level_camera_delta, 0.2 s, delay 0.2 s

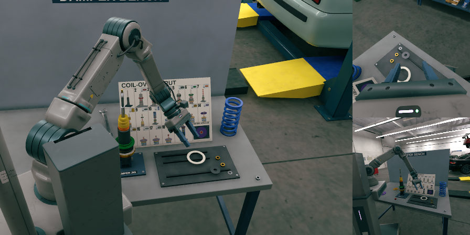R 117 895 1006, 61 69 -39, -54 0 -84, 59. Base. Camera 1053, 4 62 79, 100 -6 0

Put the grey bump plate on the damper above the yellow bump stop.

R579558481501501501500 B500500500
